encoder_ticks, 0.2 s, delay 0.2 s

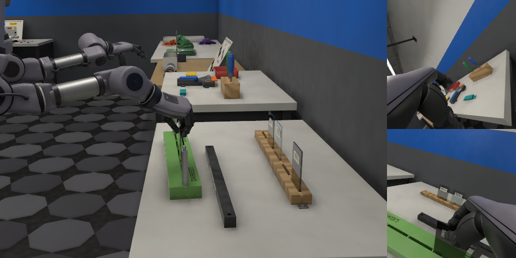R joints -18 10 113 3 -43 36, 436 -303 134, 31 28 -91, 90 -40 18, 0, tips 15 38 124, 21 51 126, 5 51 124, -11 49 121, -29 51 109. L joints 5 2 93 -31 -29 26, 599 334 227, 55 25 -80, -80 -11 -59, 96, tips 15 12 123, 26 -105 124, 5 -106 125, -16 -106 122, -40 -102 103. Torso joints 643. Base. Camera -157 -1314 472, 51 81 -28, 84 -54 -2
1843,2162,3337,2086,1555,2460,0,15,38,124,21,51,126,5,51,124,-11,49,121,-29,51,109,2104,2071,3109,1693,1713,2341,96,15,12,123,26,-105,124,5,-106,125,-16,-106,122,-40,-102,103,643,0,0,2048

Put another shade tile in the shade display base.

1834,2180,3329,2108,1580,2477,0,19,65,111,19,31,117,5,47,121,-11,46,120,-29,51,108,2105,2070,3109,1693,1713,2340,96,15,12,123,26,-105,124,5,-106,125,-16,-106,122,-40,-102,103,643,0,0,2048
